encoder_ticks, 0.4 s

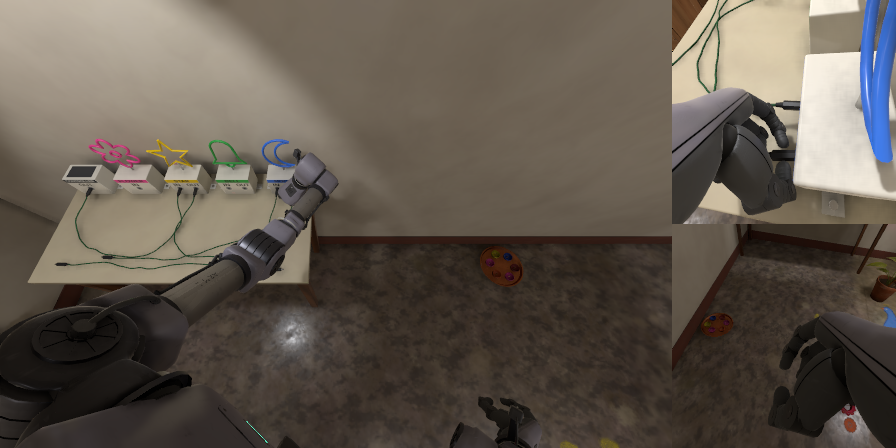R joints -26 6 134 -13 -79 80, 333 -324 139, 31 33 -89, 39 -90 -19, 10, tips 15 29 109, 22 64 110, 5 44 74, -11 40 66, -27 38 60. L joints 34 10 44 -16 -90 158, 534 472 33, 37 18 -91, 87 -41 27, 6, tips 14 -31 107, 22 -61 109, 5 -44 65, -12 -42 57, -28 -39 52. Torso joints 540. Base. Head 36 64. Camera 210 37 832, 35 26 -90, 59 -81 0
1750,2116,3575,1900,1148,2960,10,15,29,109,22,64,110,5,44,74,-11,40,66,-27,38,60,2440,2161,2545,1865,1022,3851,6,14,-31,107,22,-61,109,5,-44,65,-12,-42,57,-28,-39,52,540,0,0,2048,2461,2777

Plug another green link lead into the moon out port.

1750,2116,3576,1900,1148,2960,10,15,29,108,22,64,110,5,44,74,-12,40,66,-27,38,60,2396,2152,2608,1841,1012,3853,8,15,-30,108,22,-63,109,5,-44,72,-12,-40,65,-27,-38,58,540,0,0,2048,2461,2777
